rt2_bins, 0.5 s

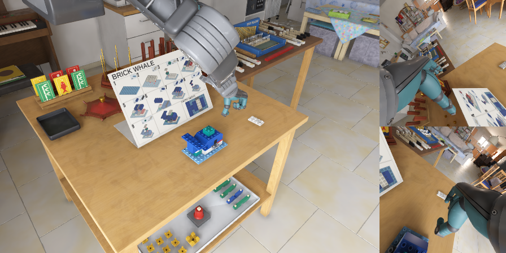R 404 -375 121, 0 1 -100, 100 5 0, 29, tips 16 16 108, 16 77 108, 6 43 74, -10 40 66. L 457 -51 379, 0 0 -100, -100 0 0, 96, tips 15 12 123, 21 -106 124, 4 -106 125, -13 -107 122. Base. Camera -290 -932 747, 51 59 -62, 76 -65 0

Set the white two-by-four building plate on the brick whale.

0 188 123 103 128 128 133 185 128 129 127 128 127 127 128 128 128 128 128 128 128 128 128 128 128 128 0 128 128 128 128 128 128 128 128 128 128 128 128 128 128 128
